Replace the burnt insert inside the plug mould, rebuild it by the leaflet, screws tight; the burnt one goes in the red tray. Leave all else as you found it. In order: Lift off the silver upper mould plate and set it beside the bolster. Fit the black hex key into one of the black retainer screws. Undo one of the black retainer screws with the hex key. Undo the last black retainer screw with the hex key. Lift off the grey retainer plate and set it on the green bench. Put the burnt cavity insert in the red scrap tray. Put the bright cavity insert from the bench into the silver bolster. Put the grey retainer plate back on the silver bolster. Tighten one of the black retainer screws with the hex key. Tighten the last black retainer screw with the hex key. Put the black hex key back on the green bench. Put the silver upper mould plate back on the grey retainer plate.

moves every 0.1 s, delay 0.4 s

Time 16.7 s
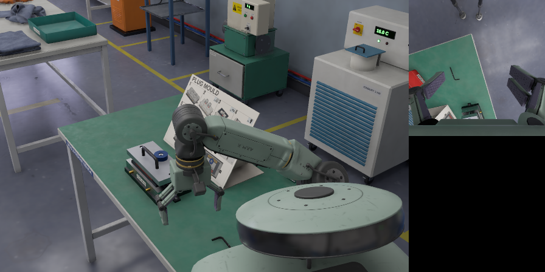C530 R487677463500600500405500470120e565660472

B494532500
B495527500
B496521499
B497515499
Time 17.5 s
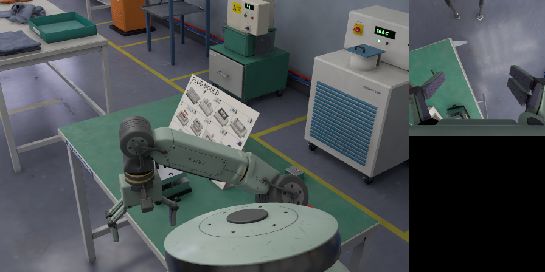C530 R464677450500600500405500470120e542660460

B502507493
B503510491
B504513489
B505515486
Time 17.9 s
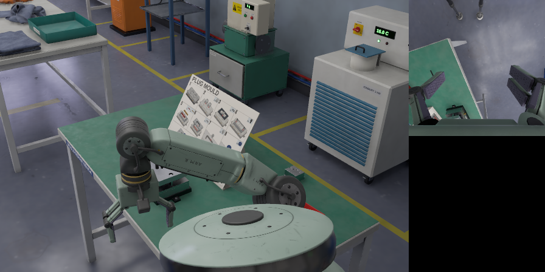C530 R463677450500600500405500470120e542660460

B506517484
B506519482
B507522479
B508524477
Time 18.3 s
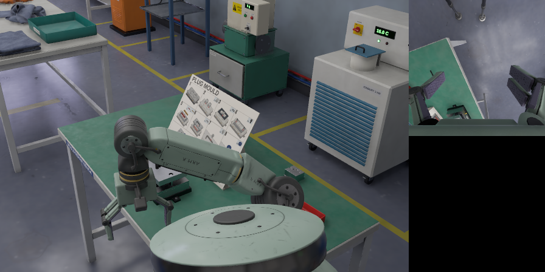C530 R462677452500600500404500473120e540660459

B509526475
B510528473
B511530471
B511532469
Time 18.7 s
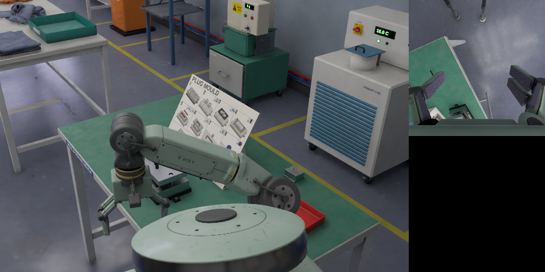C530 R459677456500600500402500479120e538660458

B511534468
B512536465
B514538464
B514539463
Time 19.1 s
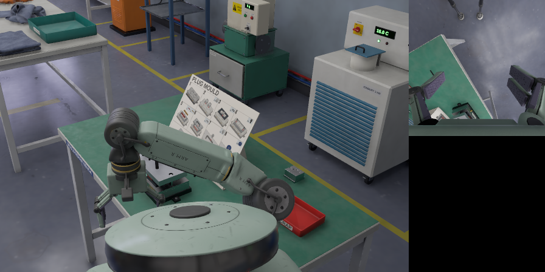C530 R456677462500600500401500487120e535660458

B515540462
B515541460
B516543458
B515544458
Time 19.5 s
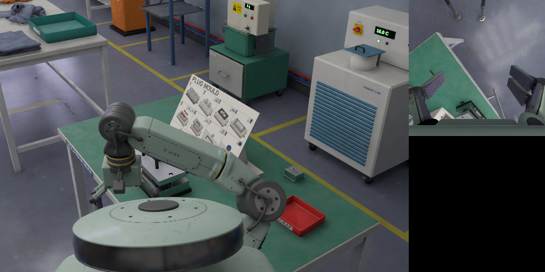C530 R452677469500600500400500497120e530660457

B516546456
B517546456
B518547455
B517547455
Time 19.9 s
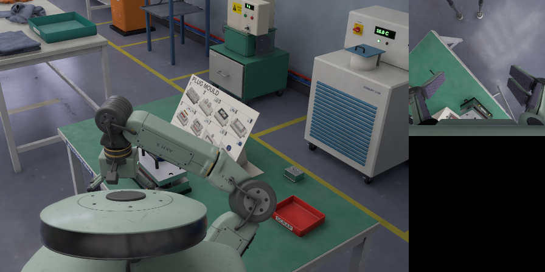C530 R449677477500600500400500509120e525660456

B517549453
B517548454
B518548454
B518549453
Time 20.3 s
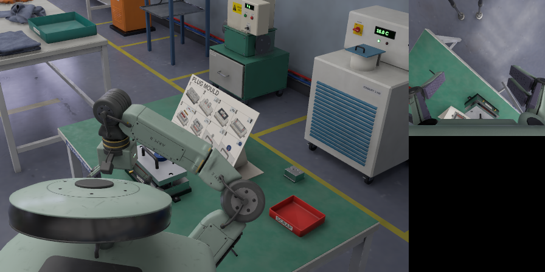C530 R447677487500600500402500521120e519660457

B518548454
B517548454
B518548453
B517547454
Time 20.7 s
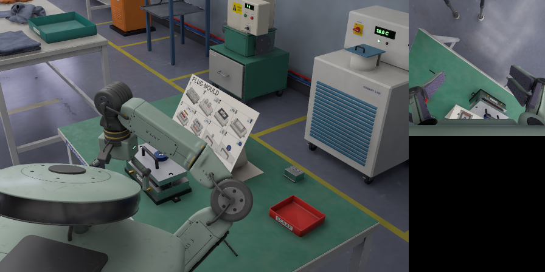C530 R446677498500600500406500534120e514660458

B517546455
B516546456
B517546456
B516545458
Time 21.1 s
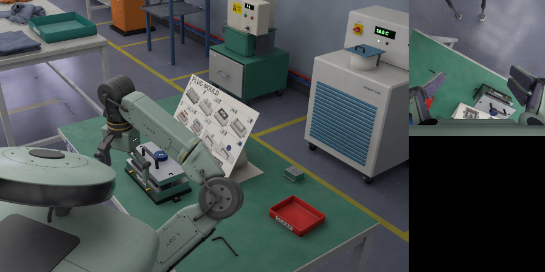C530 R446677508500600500411500546120e508660460

B516543459
B515542459
B515541460
B514540461
